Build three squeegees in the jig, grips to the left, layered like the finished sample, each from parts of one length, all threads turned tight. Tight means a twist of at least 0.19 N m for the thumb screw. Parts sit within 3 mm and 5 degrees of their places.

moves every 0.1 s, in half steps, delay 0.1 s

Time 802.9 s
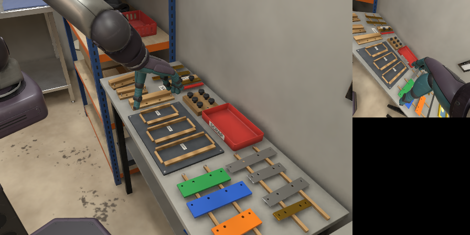C538 R486601406500600500570500571096t515488623i521606624m504606625r487607622l472604602e403491390

hold
R498500501 B503498495
B510494481
B519488464
B527483450
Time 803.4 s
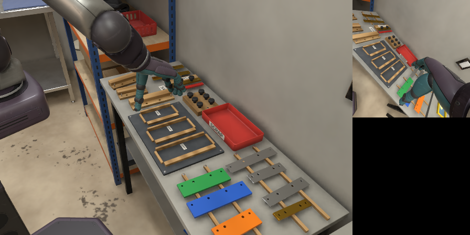C538 R488601403500600500573500568096t515488623i521606624m504606625r487607622l472604602e405491390

B531479441
B533478437
B532479439
B527482447
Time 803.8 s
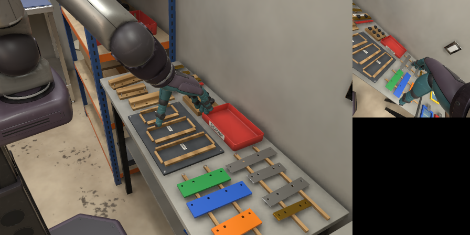C538 R504601384500600500584500554096t515488623i521606624m504606625r487607622l472604602e418491387

B520487460
B511493477
R493496500
hold
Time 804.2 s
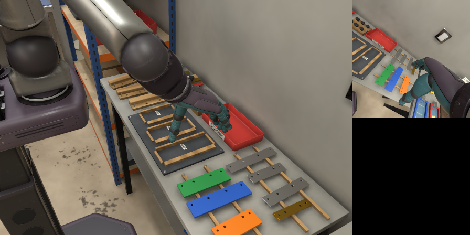C538 R511601372500600500589500545096t515488623i521606624m504606625r487607622l472604602e427491384

hold
hold
hold
hold
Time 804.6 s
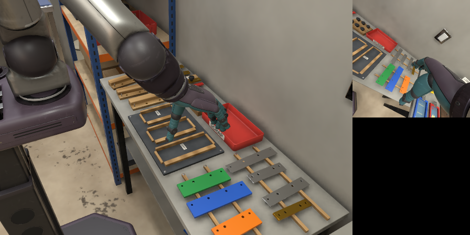C538 R510601373500600500589500545096t515488623i521606624m504606625r487607622l472604602e426491384

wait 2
Rr500499500
Ri501500500m501500500r500482501l500495503
Ri502500500r501452490l503467506
Rm502500500r502437461l507440489
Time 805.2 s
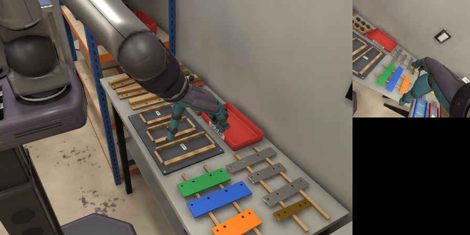C538 R510601373500600500589500545096t515488623i522605624m504606625r488596623l472601604e426491384

Ri502500500r502455449l507442460
Rr502481459l502469454
Rr501497482l501494468
Rr500499496l501501491
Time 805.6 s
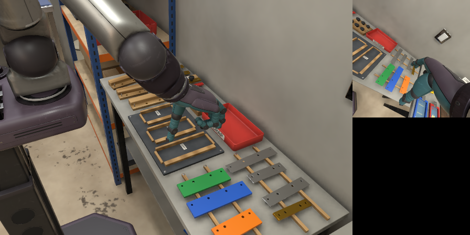C538 R510601373500600500589500545096t515488623i524605624m506606625r490540572l478538567e426491384

R498500504t500504501i500494501m500495500r500500495l501500496
R493508522t500512501i500485501m500488500
R486518548t500511501i500486501m500488500
R476530577500494500500t500513500i500489500m500488500
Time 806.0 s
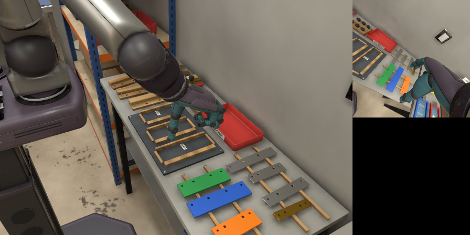C538 R509602375500600500589500545086t515495624i524595626m506598625r490540567l479539560e426491384

R470536601500486500500t500512500i500489500m500488500
R466542613500476500500t500513500i500489500m500488500
R467544617500466500500t500513500i500490500m500488500
R467544617500460500500t500505500i500499500m500498500
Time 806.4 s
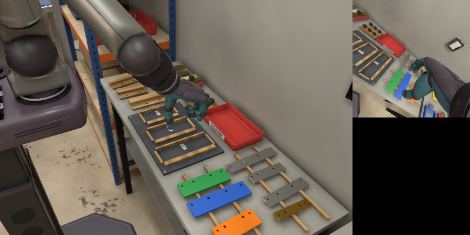C538 R504608392500600500585500553057t515510624i524581626m506584625r490540566l479539560e426490386

R467544617500456500500t501519498i499492499m500492499r500501498l500501498
R465544616500456500500t500501500i500497500m500498500r500501500l500501500
R465544616500456500500t501516497i499489498m500489498r500500498l500500499
R465542616502456499500t499494500i500502500m501500500r500500501l500499501
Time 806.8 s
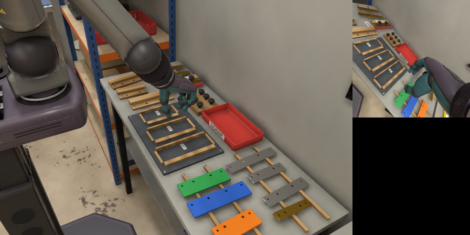C538 R499617413500600499568501574039t516522624i523575625m506577625r490541565l479540559e431493381

R467542617502456499500m500501500
R467542617502456499500t499491501m500504501
R467544617500456500500t500496501
R465544616500456500500
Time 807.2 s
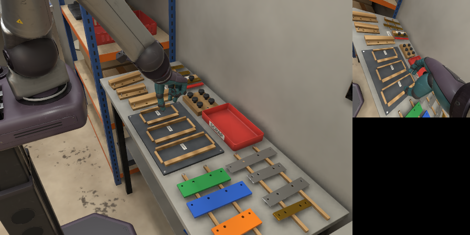C538 R493624434500600500545500589044t515518624i523576625m506577625r490540566l478539559e444499376

R465544616500456500500
R465542616500458500500
R465542616502458499500
R467542617502456499500
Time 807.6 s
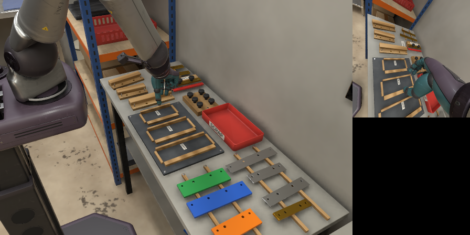C538 R488632455500600499520501598045t515517624i523577625m506577625r490540566l478539559e462507381

R465544616502456499500
R465544616500456500500
R464544614500456500500e556540623
R465542616500456500500e545538631
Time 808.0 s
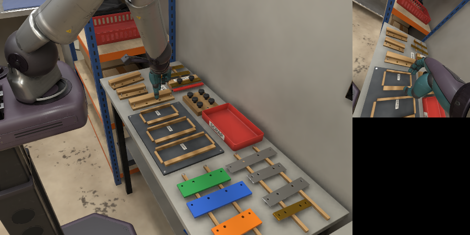C538 R482641476500600499492501600045t515517624i523577625m506577625r490540566l478539559e477516396

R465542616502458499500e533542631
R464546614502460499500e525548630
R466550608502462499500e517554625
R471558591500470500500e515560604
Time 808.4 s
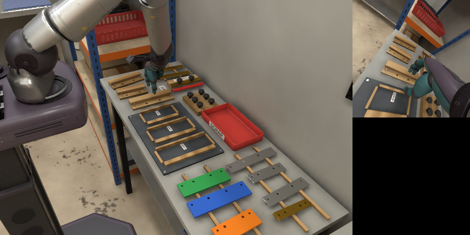C538 R476649496500600500467500594045t515517624i523577625m506577625r490540566l478539559e484523420

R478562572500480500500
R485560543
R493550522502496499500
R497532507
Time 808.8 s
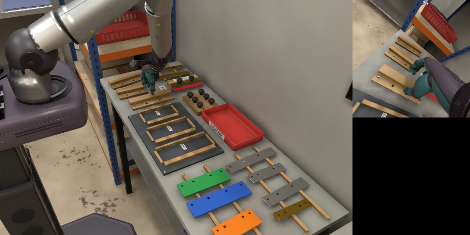C538 R473660509500600499456501590045t515517624i523577625m506577625r490540566l478539559e487533436

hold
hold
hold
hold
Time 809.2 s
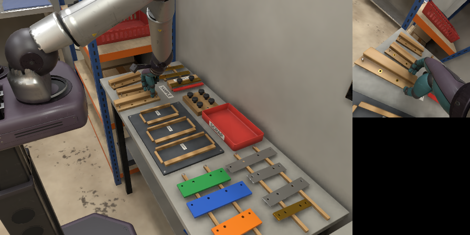C538 R472663509500600500456500590045t515517624i523577625m506577625r490540566l478539559e489538437

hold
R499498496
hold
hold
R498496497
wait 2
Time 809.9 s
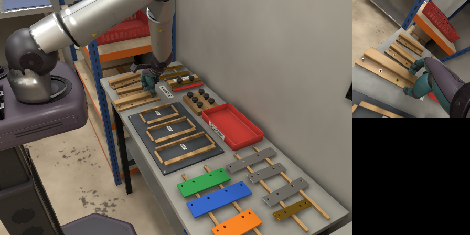C538 R472663509500600500456500590045t515517624i523577625m506577625r490540566l478539559e489538437

hold
R480500494
R460500493
R440500489500498500500
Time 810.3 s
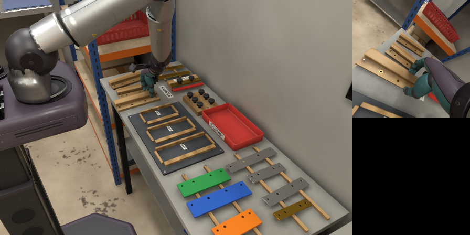C538 R471663509500600500456500590045t515517624i523577625m506577625r490540566l478539559e489538436

R436498489500496500500
R440498489
R451498491
R470498494
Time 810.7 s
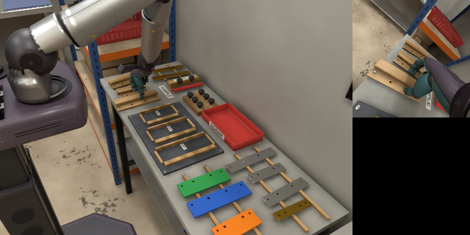C538 R460663507500600500454501589045t515517624i523577625m506577625r490540566l478539559e489538436

hold
hold
hold
R499506498
R499514498501498502500
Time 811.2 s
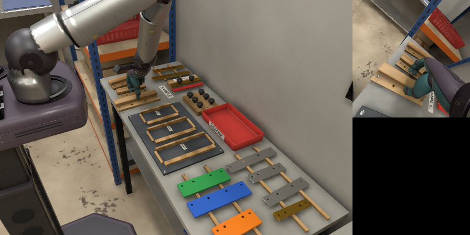C538 R457663507500600500454500589045t515517624i523577625m506577625r490540566l478539559e490539436

R499518498
R501518497t500506500i500496500m500495500
R501512497502500499500
R498508497i500496500m500495500
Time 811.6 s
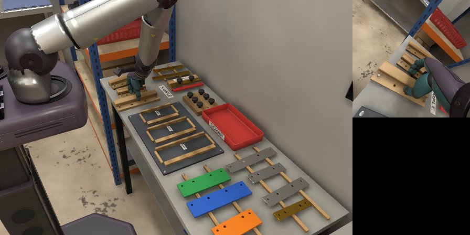C538 R457665507499600500453500588043t515518624i523576625m506576625r490540566l478539559e491542436

Rt500504500i500496500m500495500
Rt500504500i500496500m500495500
Rt500499500i500496500m500495500
Ri500496500m501500500
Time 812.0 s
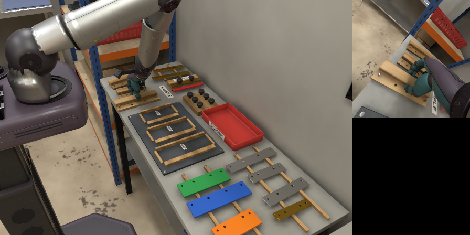C538 R457667507500600500453500589032t515523625i523570625m506569625r490540566l478539559e492544435

Ri500496500
R501500497i500495500m500501500
Rt501509499i500497500m499495499r500500499
Rt501517496i499494498m499491497r500500497l501501498
Rt502524494i499491497m499489496
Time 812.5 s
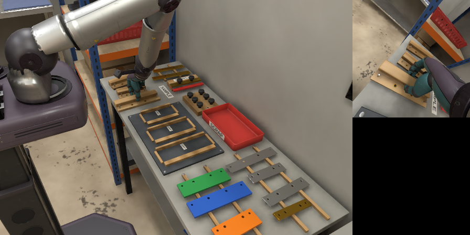C538 R457667507500600501453500588030t515522625i524567626m506567625r490540565l478539559e492544435

R499494498t502522494r500500497l501501497
R502476496t502522494i499489497m500489497r500500497
R505452490l500500498
R520432468r500500497l500500498
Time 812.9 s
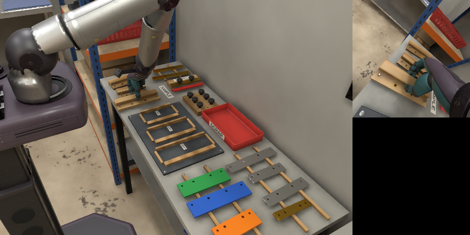C538 R458665507500600501453500588028t515524624i524567625m506567625r490540562l479540556e492543435

R535424444
R554442417r500500497l500501498e479430430
R564466401e488452419
R571486392r500501498l500501498
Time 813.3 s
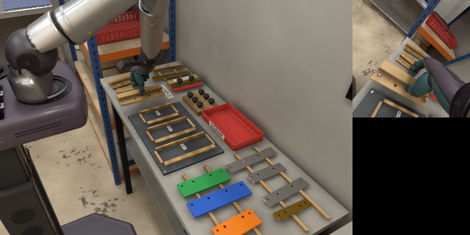C538 R465653497500600501453499588028t515524624i524567625m507567626r490540559l479540554e488530426

R572494391498502501500
R572498391
R572500391m499489496r499501499l500501498
R574498390
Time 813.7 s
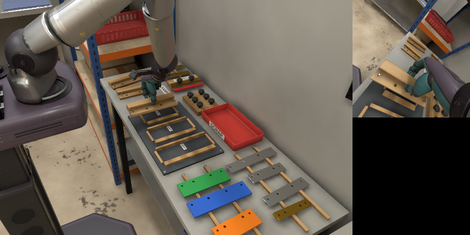C538 R478653478500600501454499589028t515524624i524567625m507567626r490541557l478541552e487526411

R573498388e487492437
R571498389r500501499e488494441
R571500389500502500500e489498447
R572500391
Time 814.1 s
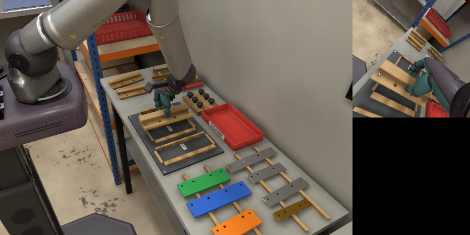C538 R491652458500600501454499589028t515524624i524567625m506567626r490542556l478542551e485525398

R570504395
R562512405
R552522418
R537532443
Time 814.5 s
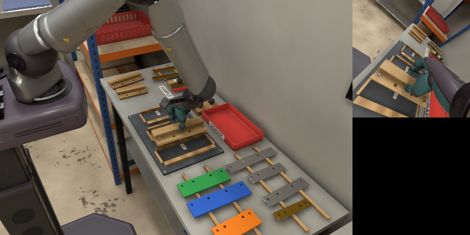C538 R503654440500600501455499589028t515524624i524567625m506566626r490543556l478542551e484526389

R521536467
R507526486
R501512494
hold
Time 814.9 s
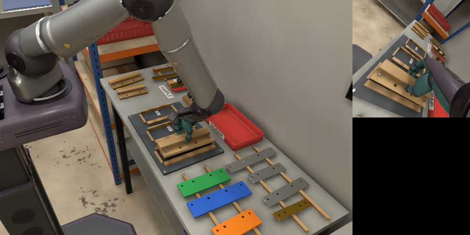C538 R507660434500600501455499589028t515524624i524567625m506566626r490543556l478542551e486532385

hold
R498498501
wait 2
R497498502
hold
R497498502
hold
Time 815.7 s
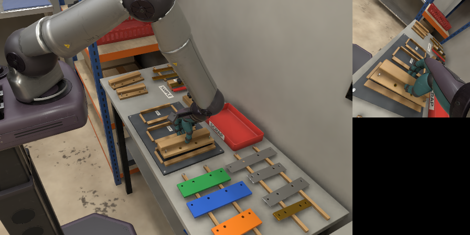C538 R507660434500600501455499589028t515524624i524567625m506566626r490543556l478542551e486532385

R498498501
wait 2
R497502499502500496500
R496506498503500493500
R496508498504500495500
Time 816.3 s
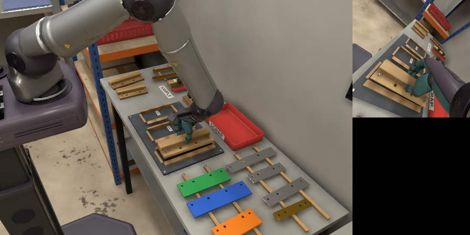C538 R507660434501600501455499589028t515524624i524567625m506566626r490543556l478542551e486533385

R499506498
R498504501
R497502502501500497500
R494502502502500496500
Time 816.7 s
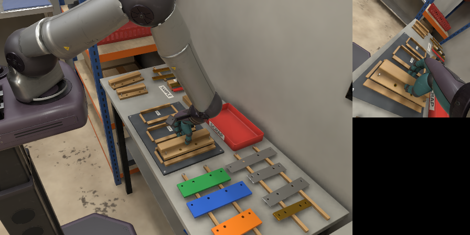C538 R507662434502600503455499589028t515524624i524567625m506566626r490543556l478542551e486534383

R493504500503500493500
R494504499
R494504499502500496500
R494500499t501522494i499490497m500489495
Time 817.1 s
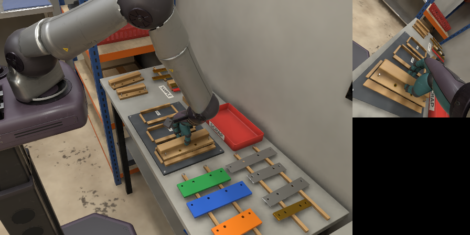C538 R506663434505600504455499589028t515524624i524566625m506566626r490543556l478542551e486534381

R494500499
R496502498498500501500
R497504499498500504500
R501506502496500505500
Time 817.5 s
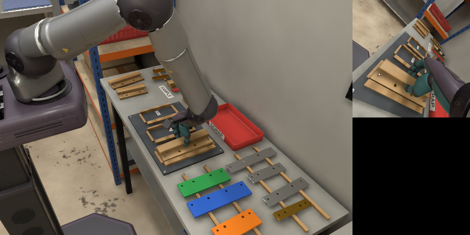C538 R506663434505600504455499589028t515524624i524566625m507566625r490543556l478542551e486535381

R501508502498500504500t500517496i499493498m499492497
R501506502t500506499i500498499m500497499
Rt500499500i500501500m500501500
Rt500497500i500503500m500503500
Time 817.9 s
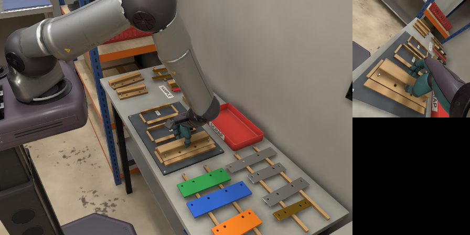C538 R506664434503600503455499589029t515523625i524567625m506567625r490543556l478542551e487536382

Rt500495500i500505500m500505500
Rt500494500i500509501m500508500r500500503l500498504
R497500499t500497500i500509500r500499504l500499503
Ri500505500r500498507l501498506
